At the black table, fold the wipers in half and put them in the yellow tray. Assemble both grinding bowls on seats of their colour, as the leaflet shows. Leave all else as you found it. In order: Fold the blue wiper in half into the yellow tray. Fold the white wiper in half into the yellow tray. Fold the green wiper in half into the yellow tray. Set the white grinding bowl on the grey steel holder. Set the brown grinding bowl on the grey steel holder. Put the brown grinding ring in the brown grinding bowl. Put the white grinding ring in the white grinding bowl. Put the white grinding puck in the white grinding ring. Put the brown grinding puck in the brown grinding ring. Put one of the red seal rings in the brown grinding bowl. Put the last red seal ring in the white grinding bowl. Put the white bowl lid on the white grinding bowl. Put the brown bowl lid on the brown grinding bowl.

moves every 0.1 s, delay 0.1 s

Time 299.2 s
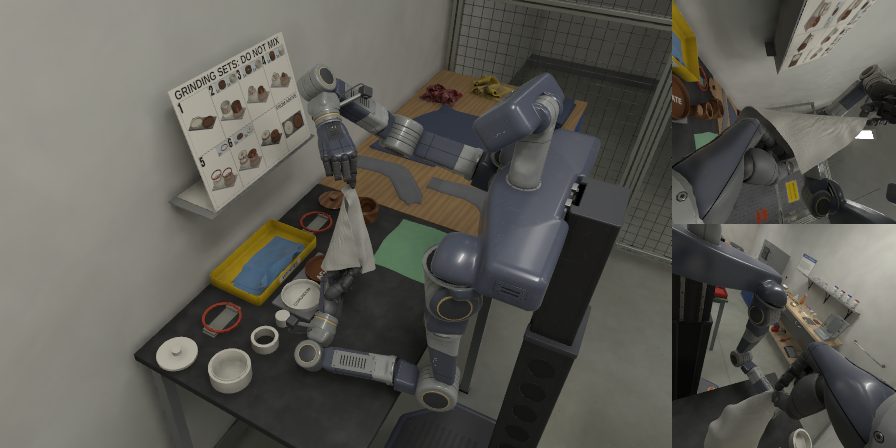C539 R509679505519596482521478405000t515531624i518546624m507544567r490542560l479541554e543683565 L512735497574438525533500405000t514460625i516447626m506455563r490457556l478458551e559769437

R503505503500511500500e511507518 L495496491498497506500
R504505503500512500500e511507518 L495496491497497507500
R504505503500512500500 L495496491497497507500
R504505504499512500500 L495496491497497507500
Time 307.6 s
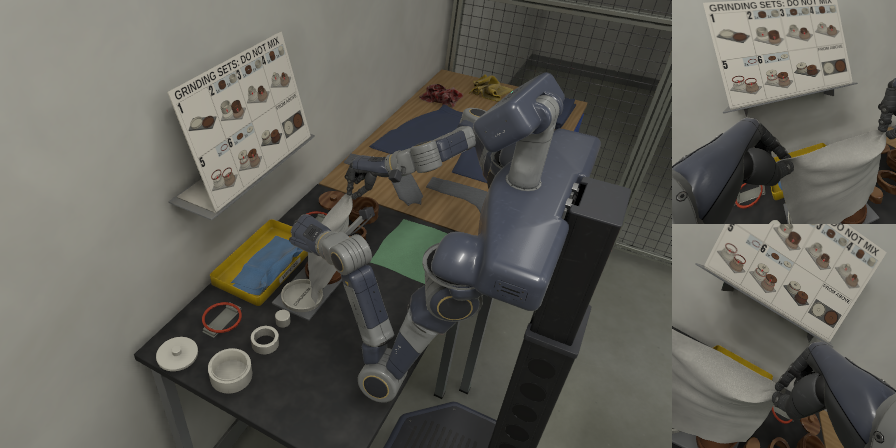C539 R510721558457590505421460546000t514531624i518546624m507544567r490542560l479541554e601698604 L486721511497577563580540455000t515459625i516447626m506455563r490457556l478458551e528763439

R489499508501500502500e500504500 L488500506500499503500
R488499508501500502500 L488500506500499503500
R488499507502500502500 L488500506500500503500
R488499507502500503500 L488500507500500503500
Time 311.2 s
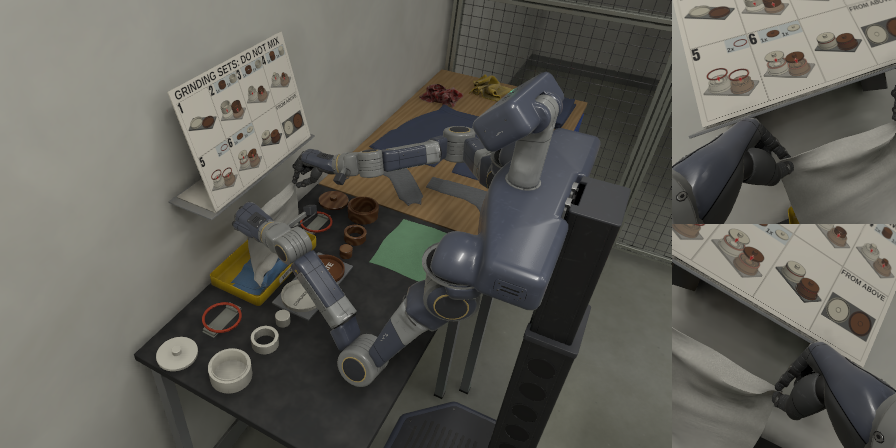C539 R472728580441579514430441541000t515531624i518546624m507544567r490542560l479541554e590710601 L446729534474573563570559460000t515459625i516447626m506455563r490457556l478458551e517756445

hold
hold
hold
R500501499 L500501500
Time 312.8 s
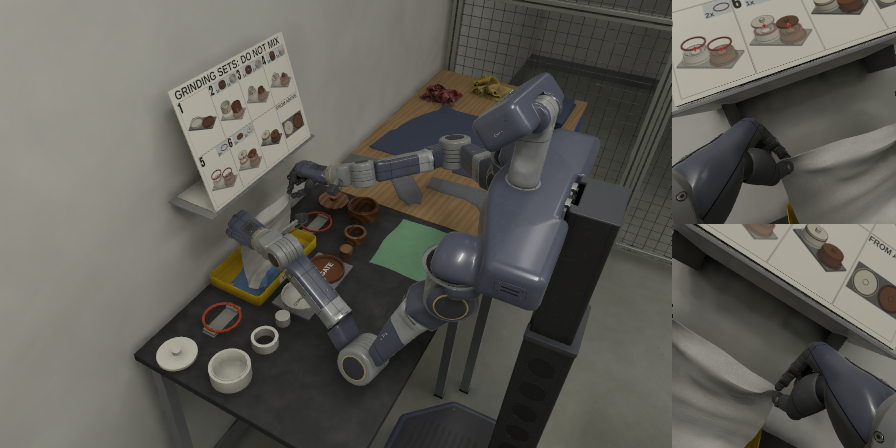C539 R467739583442580513429442540000t515531624i518546624m507544567r490542560l479541554e588716599 L440739537474575561570558459000t515459625i516447626m506455563r490457556l478458551e517757445

R493508504 L494508503
R494508504500500499500 L494509503
R494508504500500499500 L494509503499500500500
R493507503e492498498 L494508503499500499500
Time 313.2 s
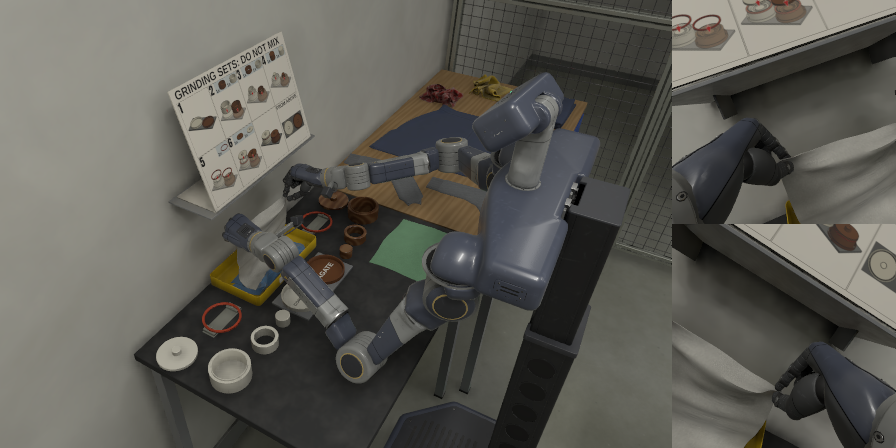C539 R464743585443581513428443540000t515531624i518546624m507544567r490542560l479541554e586717597 L437743539474576560571557459000t515459625i516447626m506455563r490457556l478458551e516756446

R493507503499500499500e492498498 L493508503
R493507504e492500497 L493508504
R493508504 L494508504499500500500
R494508504500501499500 L495508503499499499500
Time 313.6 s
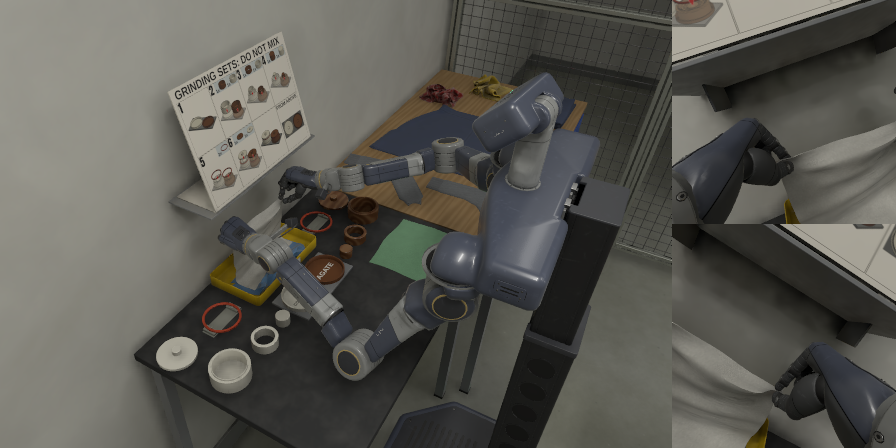C539 R460747586444582512427445541000t515531624i518546624m507544567r490542560l479541554e583717597 L433747541475577559572556458000t515459625i516447626m506455563r490457556l478458551e514755447

R493507504 L494508503499499499500
R493506504499500499500 L494508503
R493507504 L494509503499500499500
R493507504500500499500 L493508504499500499500
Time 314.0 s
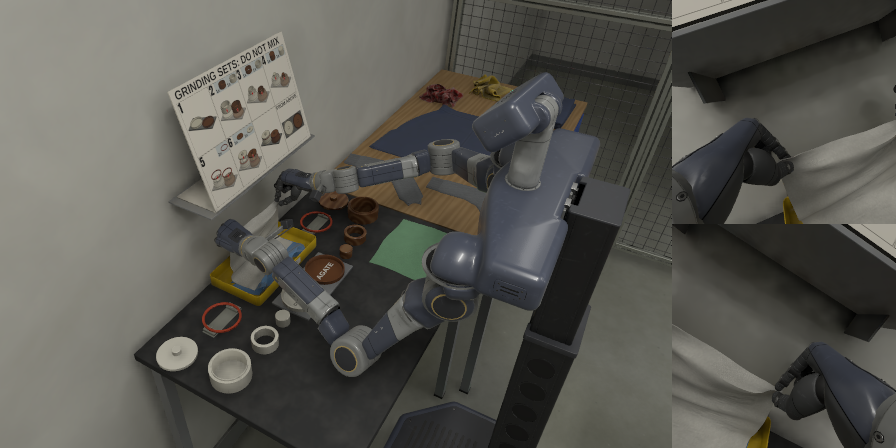C539 R457751589446583511427446542000t515531624i518546624m507544567r490542560l479541554e580718595 L430752543476578558573554458000t515459625i516447626m506455563r490457556l478458551e513753449

R493507504500500499500 L493507504499499499500
R493506504499500499500 L494508503499499499500
R493507503499500499500 L494508503499500499500
R493507504499500498500 L494507503499500499500
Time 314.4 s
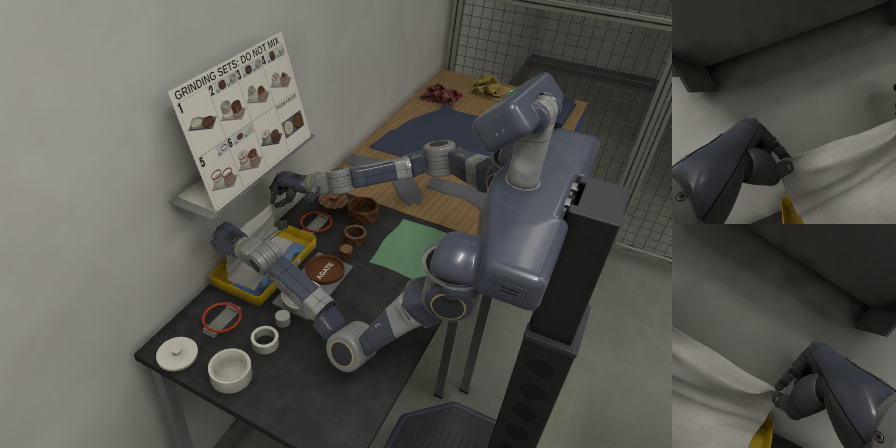C539 R453754590447584510426448542000t515531624i518546624m507544567r490542560l479541554e577718594 L427756545477579556574552458000t515459625i516447626m506455563r490457556l478458551e511752450

R493508504 L494507503499500498500
R493507504500500498500e489494496 L494507503499500498500
R493507504499500498500e489492496 L495507503499500499500
R494506504499500499500 L496507502499500499500
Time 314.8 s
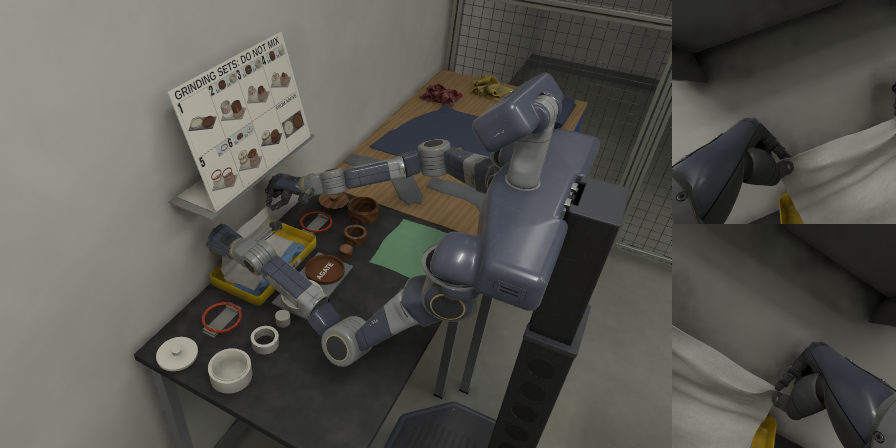C539 R450758592450586509424451543000t515531624i518546624m507544567r490542560l479541554e573716592 L424759546479581555576549457000t515459625i516447626m506455563r490457556l478458551e508749452

R495505503499500499500 L496505502499500499500
R497504501 L498503502
R498502501500500499500 L499502501500500499500
hold
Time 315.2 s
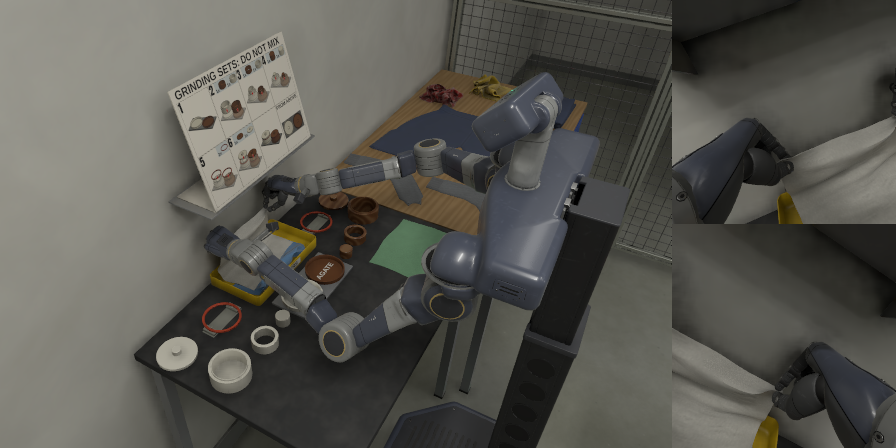C539 R447761594451587508423453544000t515531624i518546624m507544567r490542560l479541554e570715590 L422762547480582554576547456000t515459625i516447626m506455563r490457556l478458551e507747453

L500499499
hold
L501499499
hold
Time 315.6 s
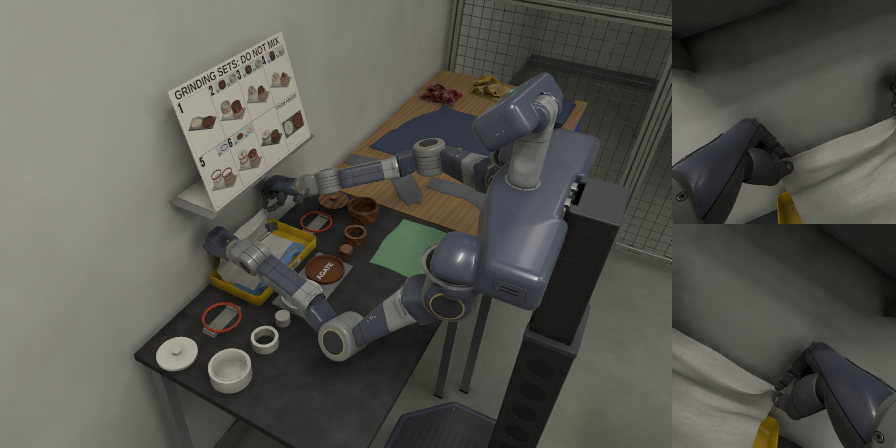C539 R447761594452587508423453544000t515531624i518546624m507544567r490542560l479541554e570715590 L422762547481582554577547456000t515459625i516447626m506455563r490457556l478458551e506747454

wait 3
L502498499
hold
L501499499
hold
R502499499 L502499499499500499500
R503500499499500499500 L504500498499500498500
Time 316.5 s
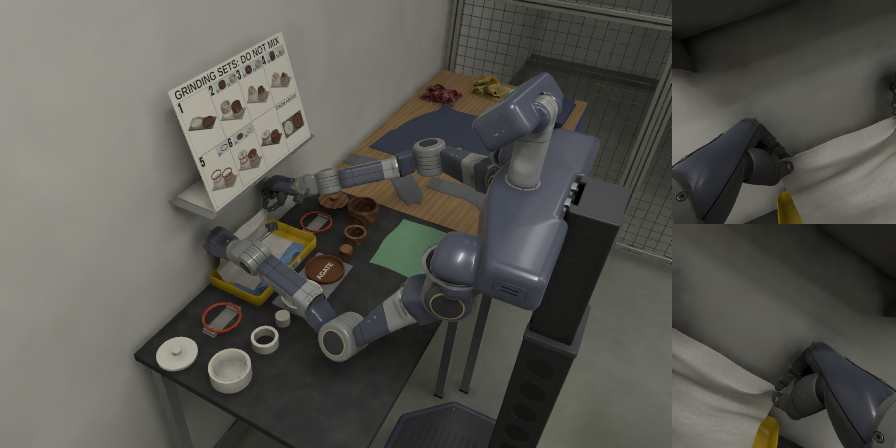C539 R447761594452587508423453544000t515531624i518546624m507544567r490542560l479541554e570715590 L422762547481582554577547456000t515459625i516447626m506455563r490457556l478458551e507747454

R505501498498500497500 L506501497499500497500
R506502497497500496500 L507502496498500496500
R507503496497501495500 L508502495497500495500
R507503495497501495500 L509503495497500494500
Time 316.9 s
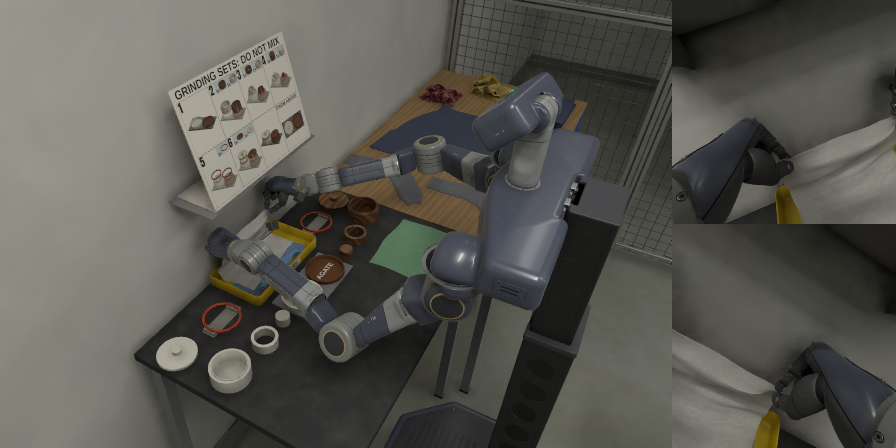C539 R449762593455589505421457545000t515531624i518546624m507544567r490542560l479541554e570713591 L424763546484584552579542455000t515459625i516447626m506455563r490457556l478458551e507747453

R508504494497500494500 L509504495496500494500
R509505495497499494500 L509505495496500495500
R509505495497500495500 L510504495497500496500
R509506495497500495500e497494500 L510505495497500496500
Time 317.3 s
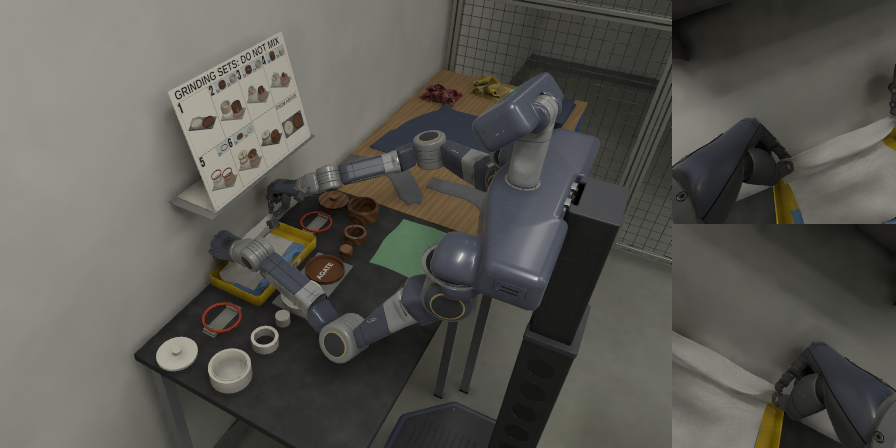C539 R452764591463593501418466547000t515531624i518546624m507544567r490542560l479541554e570709592 L428765544491588548582533453000t515459625i516447626m506455563r490457556l478458551e507748453

R509506495497500495500e497494500 L508506495496500495500
R508506495497500495500e499495500 L508506496496500495500
R507507496498500495500 L508506496496500496500
R506507496497500495500 L508507496496500496500
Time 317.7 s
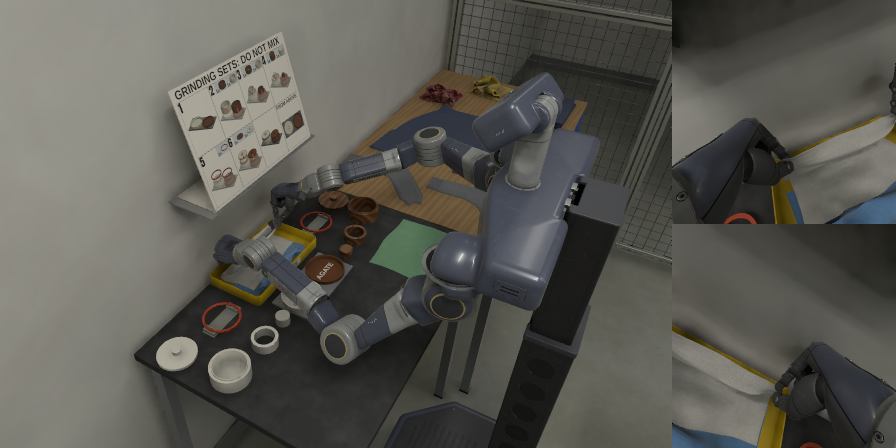C539 R456768589470595497416475548000t515531624i518546624m507544567r490542560l479541554e570707592 L431768542498590543584525452000t515459625i516447626m506455563r490457556l478458551e508748453

R507507496497500495500 L507507496497500495500
R507508496497500495500 L507507496497500495500
R506509496497500495500 L507508496496500495500
R505509496497500495500 L507508496496500496500
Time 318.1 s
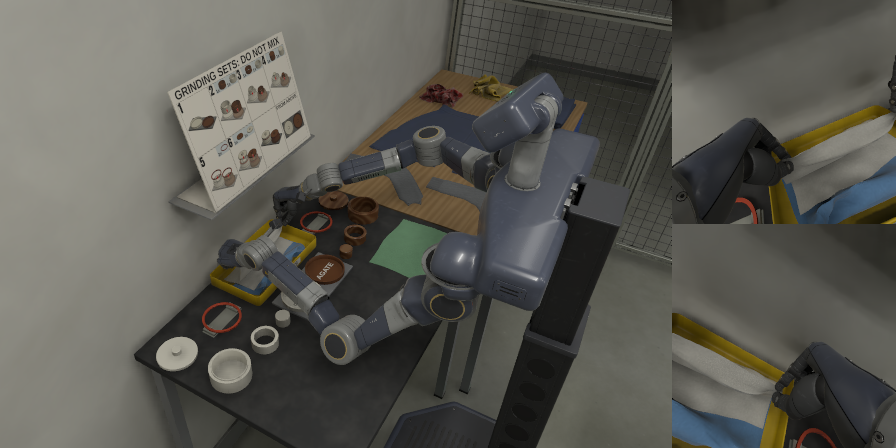C539 R458771588477597493415483549000t515531624i518546624m507544567r490542560l479541554e569707592 L435771540504592538586516451000t515459624i516447626m506455563r490457556l478458551e508748453

R504509497498500495500 L506508497497500496500
R504509497498500496500 L505509497497500495500
R503509498498500496500e494502495 L503509497498500496500
R503509499498500496500e494501495 L503508497498500496500
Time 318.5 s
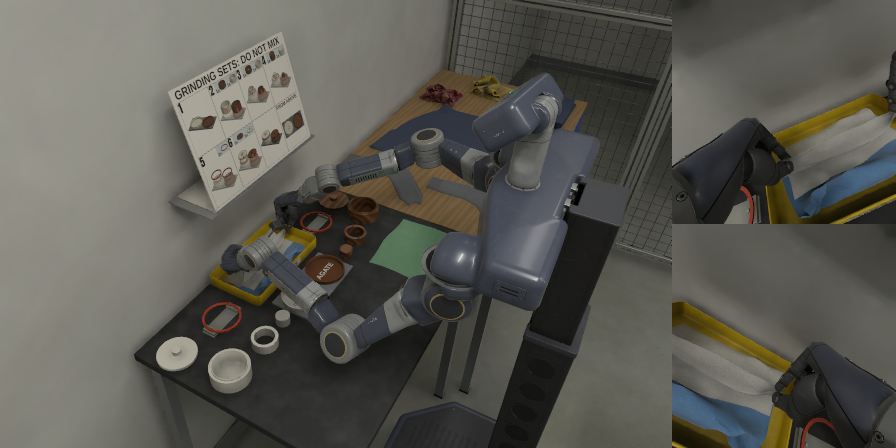C539 R460776586484598489414491550000t515531624i518546624m507544567r490542560l479541554e568708591 L437776539511594533586508450000t515459624i516447626m506455563r490457556l478458551e507748453

R503510498498500496500 L504509498498500496500
R503511498497500496500 L503508499498500496500
R502510499498500497500 L502508498498500496500
R501509499499500497500 L502507498498500497500
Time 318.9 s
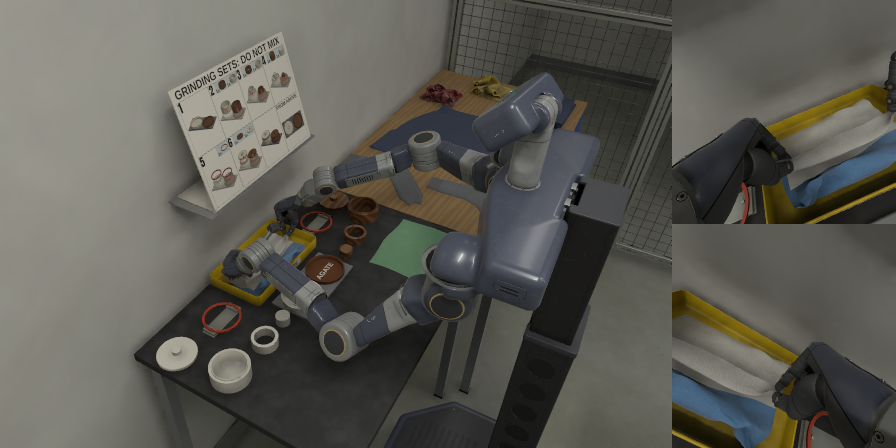C539 R461781586490598485413499550000t515531624i518546624m507544567r490542560l479541554e566709589 L438780538516594530587501450000t515459624i516447626m506455563r490457556l478458551e507747454

R501506499499500498500 L502506499498500498500
R502504499499500499500 L501504500499500499500
R502503499499500499500 L501502499
hold
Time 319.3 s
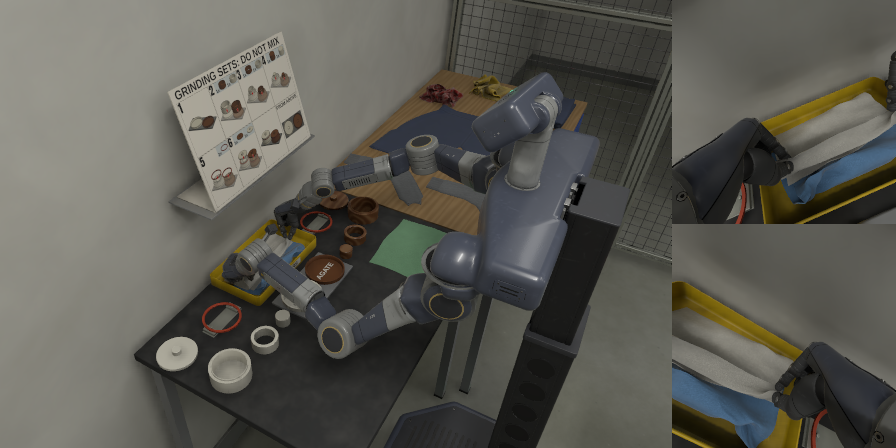C539 R462784586494598484413503550000t515531624i518546624m507544567r490542560l479541554e564711588 L439783538520594528587496450000t515459624i516447626m506455563r490457556l478458551e506746455

hold
hold
R501497499501500501500 L501497499501500501500
R502494499502500503500 L501495499502500502500e499500496
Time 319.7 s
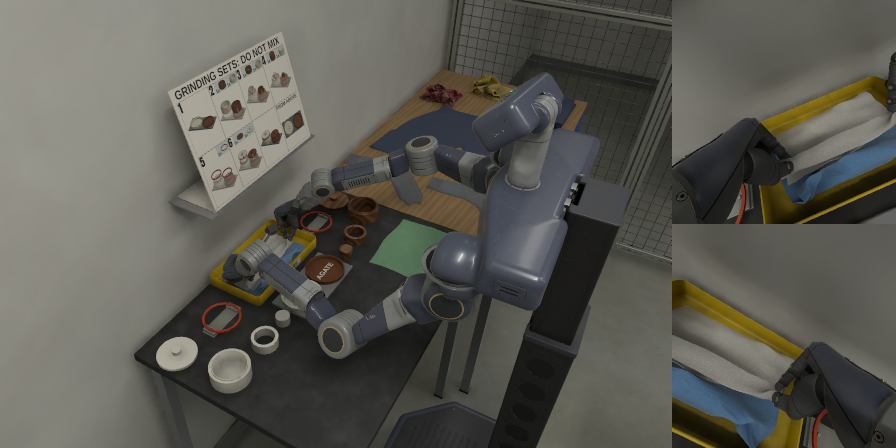C539 R462785586494598483413504550000t515531624i518546624m507544567r490542560l479541554e564712587 L439783538520594528587497450000t515459624i516447626m506455563r490457556l478458551e506746455

R502491500503500505500 L501493499503500504500
R502489501503500506500 L501491499503500505500
R502488500504500506500e506492506 L500490499504500506500
R502488500504500506500 L500490499504500506500
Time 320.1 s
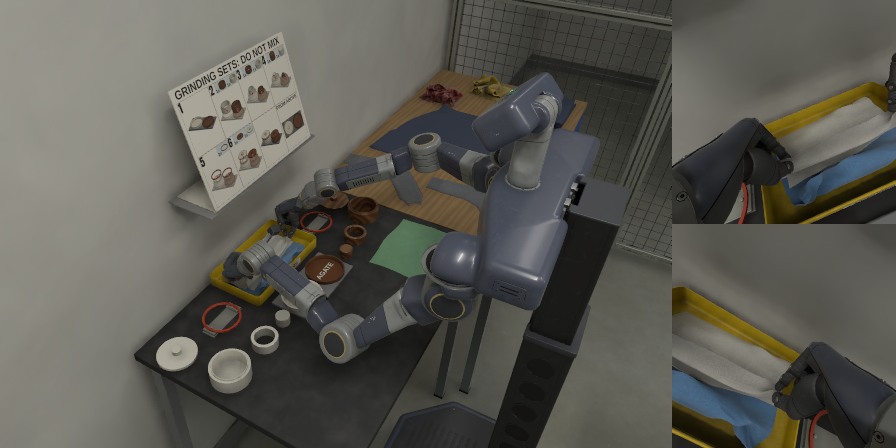C539 R462781586488598487413496550000t515531624i518546624m507544567r490542560l479541554e567710590 L439780538515594531587503450000t515459624i516447626m506455563r490457556l478458551e507748453

R502488499504500506500 L499490500504500506500
R501489499503500506500 L499490500505500506500
R501489499503500506500 L499491500505500506500
R501490500504500506500 L498491500504500506500
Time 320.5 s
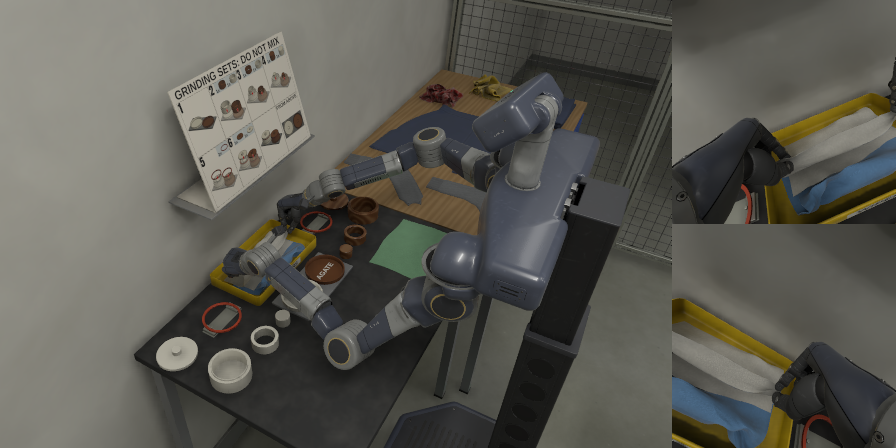C539 R461776586479597492414485549000t515531624i518546624m507544567r490542560l479541554e570708592 L438776538506592538586514451000t515459624i516447626m506455563r490457556l478458551e510751450

R500490500504500506500 L498491501504500506500
R499490500503500506500e502502501 L497492501504500506500
R498490501503500506500e502501501 L497493501503500505500
R496490501503500505500 L496493502503500505500
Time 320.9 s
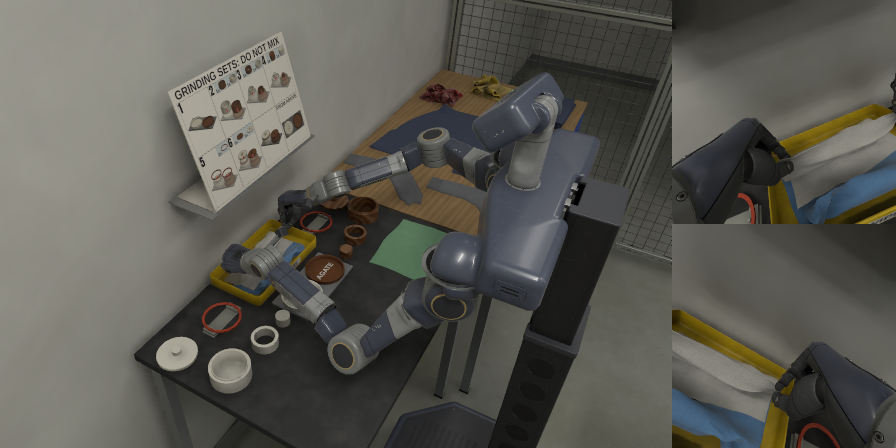C539 R461772587470595498416475548000t515531624i518546624m507544567r490542560l479541554e573709594 L436773539498590543584525452000t515459624i516447626m506455563r490457556l478458551e512752449

R495491502503500505500 L495492503504500505500
R494491503503500505500 L495493503504500505500
R494492504503500505500 L495494503504500505500
R494492504503500505500 L494494503503500505500
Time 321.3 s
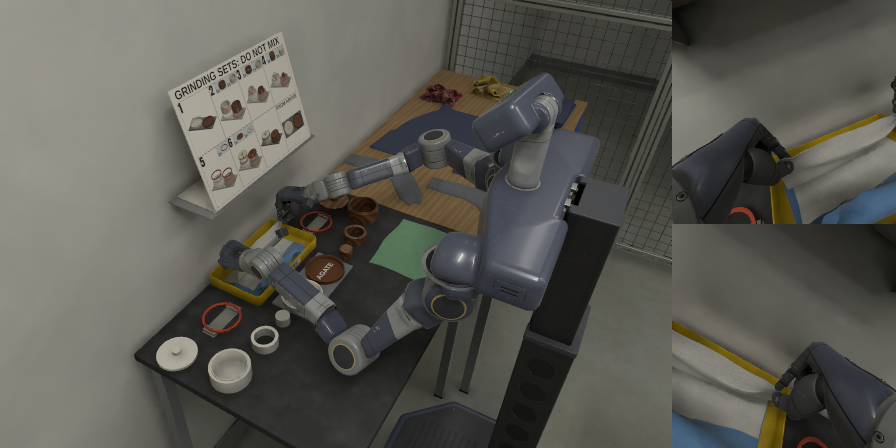C539 R458768589463593502418466547000t515531624i518546624m507544567r490542560l479541554e574710594 L433770541491587548582534454000t515459624i516447626m506455563r490457556l478458551e512753449

R494492503503500506500 L494494503503500505500
R494492503503500505500 L494494503503500505500
R494492503503500505500 L494495503503500505500
R494491503503500505500 L494494504503500505500
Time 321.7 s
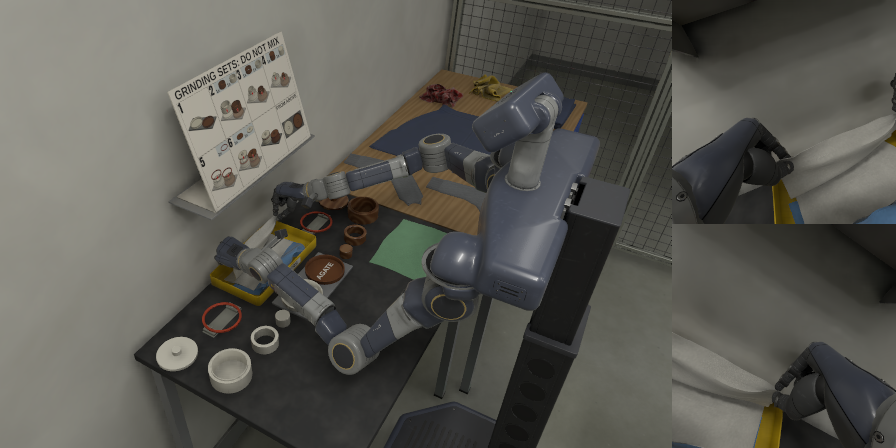C539 R455765591456590506421458545000t515531624i518546624m507544567r490542560l479541554e574713593 L430767543485584552579542455000t515459624i516447626m506455563r490457556l478458551e512753449

R494492503502500505500 L494495504503500505500
R493493504503500505500 L493495504503500504500
R493495504503500505500 L493496504502500504500
R493496504502500505500 L493498504502500505500
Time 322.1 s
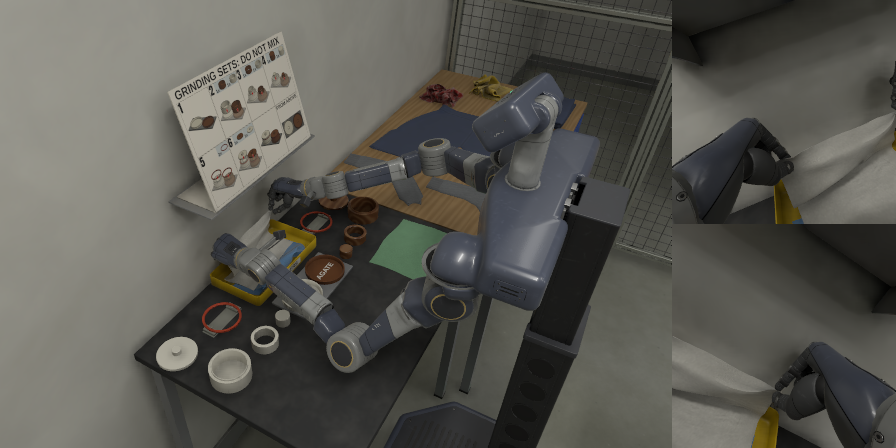C539 R451761593449586510425451543000t515531624i518546624m507544567r490542560l479541554e574716592 L426765545479581555576549457000t515459625i516447626m506455563r490457556l478458551e511752450

R492498504502500505500 L492502505503500505500
R492501504503500504500 L492504504503500504500
R495503502502500503500 L495504502502500503500
R500504500501500503500e499506496 L498504499502499503500
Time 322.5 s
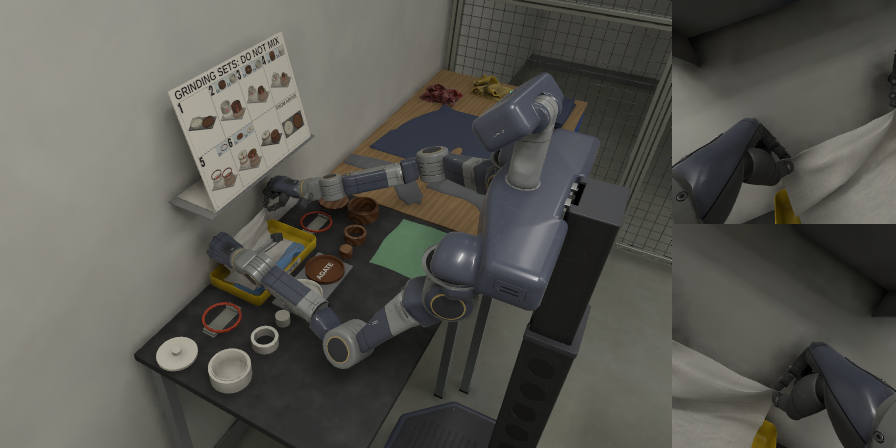C539 R447761595444582512428444541000t515531624i518546624m507544567r490542560l479541554e572721589 L422766547474577558572555459000t515459625i516447626m506455563r490457556l478458551e509750451

R505504498502500502500e503508497 L505504497
R509504495e506511498 L510503495501500501500
R511505494500500501500e508511499 L511502494
R510505494500500501500 L511504494
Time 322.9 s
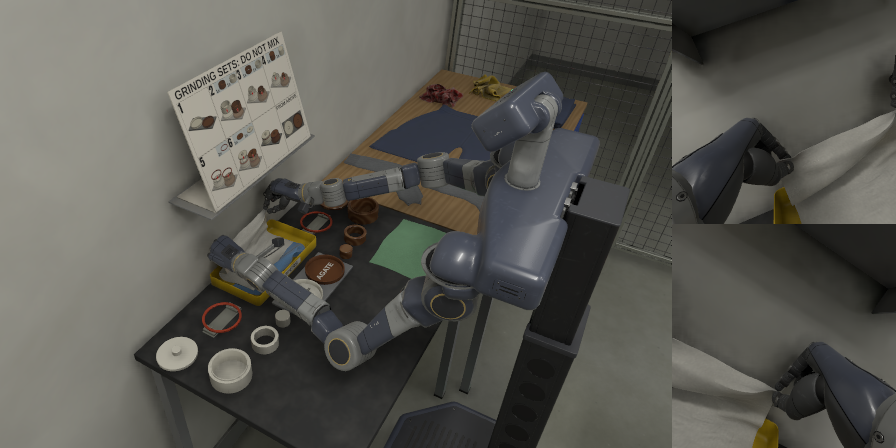C539 R448763594442580514429442540000t515531624i518546624m507544567r490542560l479541554e574725588 L423768546471575559571558460000t515459625i516447626m506455563r490457556l478458551e511751450

R509506494 L510504495
R509506495 L509504495
R509506495 L509504495
R509506495499500499500 L509504495499500499500
